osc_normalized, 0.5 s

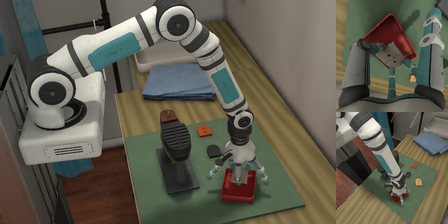R 573 98 873, 0 1 -100, 29 96 0, 60, tips 0 -36 146, 100 -33 140, 23 31 146, -23 32 147, -89 -29 145. Base. Camera 347 -1036 1988, 1 81 -59, 99 -8 -9

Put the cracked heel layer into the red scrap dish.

[-0.017, -0.008, -0.042, 0.000, 0.000, 0.000, 0.43, 0.000, 0.000, 0.000, 0.000, 0.000, 0.000, 0.000, 0.000, 0.000, 0.000, 0.000, 0.000, 0.000, 0.000, 0.000, 0.000, 0.000, 0.000]
